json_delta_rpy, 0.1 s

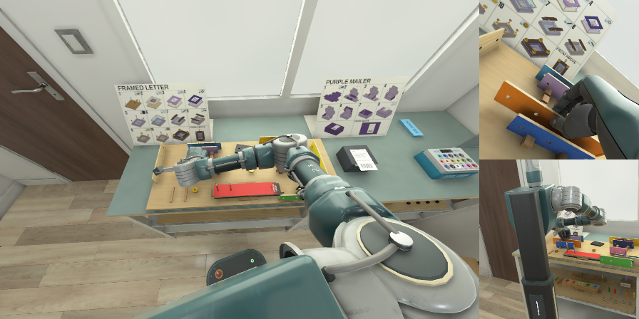R 547 38 861, 21 -3 -98, 94 -25 21, 0, tips 15 40 124, 20 54 125, 5 55 125, -12 55 122, -27 51 109. Base. Head -18 56. Camera 121 -24 1465, 53 -17 -83, -31 -95 0

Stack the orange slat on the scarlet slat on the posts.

{"arm": {"position": {"x": -0.3, "y": -0.3, "z": 10.5}, "rotation": {"roll": -0.1, "pitch": 1.8, "yaw": 2.0}}}
